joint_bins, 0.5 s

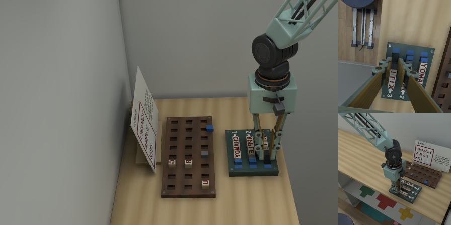R joints -40 39 110 0 31 39, 587 464 927, -1 0 -100, 0 100 0, 19. Torso joints 144. Base. Camera -440 648 1850, 80 7 -60, 4 -100 -6

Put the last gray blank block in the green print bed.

128 126 128 128 130 128 42 128 128 128 128
